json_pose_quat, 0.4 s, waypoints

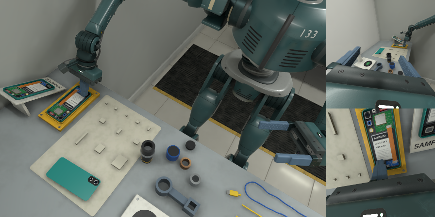R 428 -507 32, 28 0 -96, -1 -100 0, 0. L 401 104 277, 49 -87 -7, -82 -44 -36, 110. Base. Camera 808 -13 773, -54 -24 -81, -53 84 11
{"right": {"position": [0.428, -0.507, 0.032], "rotation": [0.001, 0.990, -0.005, 0.144], "gripper": 0.000}, "left": {"position": [0.401, 0.104, 0.277], "rotation": [0.231, 0.553, -0.478, 0.642], "gripper": 0.110}, "base": [0.000, 0.000, 0.000]}

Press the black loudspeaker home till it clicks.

{"right": {"position": [0.426, -0.509, 0.017], "rotation": [0.001, 0.990, -0.005, 0.139]}, "left": {"position": [0.402, 0.103, 0.277], "rotation": [0.231, 0.554, -0.478, 0.642]}}
